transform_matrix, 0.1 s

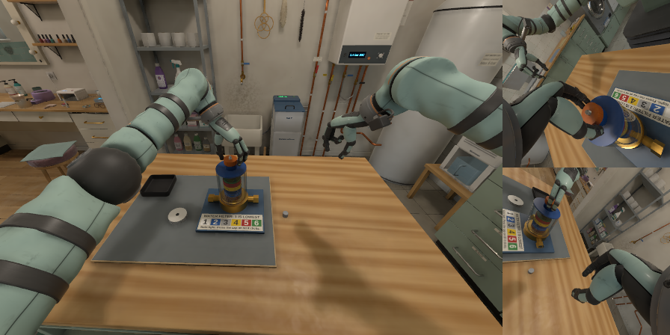R 570 -197 239, 0 0 -100, 82 57 0, 17, tips 12 19 104, 13 59 105, 5 37 62. L 599 72 193, 0 0 -100, 40 92 0, 45, tips 13 -11 105, 17 -68 106, 3 -68 105. Base. Head 1 28. Camera 157 2 487, 81 2 -59, 2 -100 0
right matrix: -0.574 0.819 0.003 0.570 0.819 0.574 0.004 -0.197 0.001 0.005 -1.000 0.239; gripper: 0.017; thumb: 0.012 0.019 0.104; index: 0.013 0.059 0.105; middle: 0.005 0.037 0.062
left matrix: -0.919 0.395 0.004 0.599 0.395 0.919 0.000 0.072 -0.004 0.002 -1.000 0.193; gripper: 0.045; thumb: 0.013 -0.011 0.105; index: 0.017 -0.068 0.106; middle: 0.003 -0.068 0.105
base: 0.000 0.000 0.000
head: 0.024 0.495

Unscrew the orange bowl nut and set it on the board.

right matrix: -0.574 0.819 0.004 0.571 0.819 0.574 0.003 -0.198 0.000 0.005 -1.000 0.239; thumb: 0.013 0.019 0.104; index: 0.013 0.060 0.105; middle: 0.005 0.036 0.063
left matrix: -0.919 0.394 0.005 0.599 0.394 0.919 0.004 0.071 -0.003 0.006 -1.000 0.193; gripper: 0.041; thumb: 0.013 -0.014 0.105; index: 0.017 -0.065 0.106; middle: 0.003 -0.065 0.105
